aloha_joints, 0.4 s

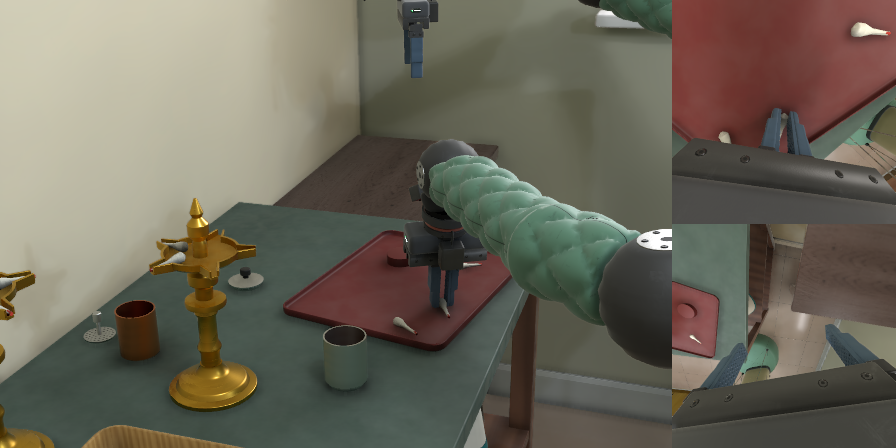R joints 111 74 -96 110 -80 101 -144, 665 -496 1079, 0 0 -100, 0 -100 0, 110. L joints 86 34 -94 114 -95 75 -3, 674 -12 840, 2 -17 -98, -99 -11 0, 11. Torso joints 575. Camera 839 1219 1457, -1 -93 -37, -100 3 -4
[1.509, 0.587, -1.644, 1.982, -1.659, 1.312, -0.057, 0.10, 1.941, 1.297, -1.673, 1.921, -1.394, 1.770, -2.505, 1.00, 0.575]

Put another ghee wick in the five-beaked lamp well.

[1.549, 0.610, -1.605, 1.948, -1.593, 1.354, -0.102, 0.07, 1.941, 1.297, -1.673, 1.922, -1.394, 1.771, -2.504, 1.00, 0.575]
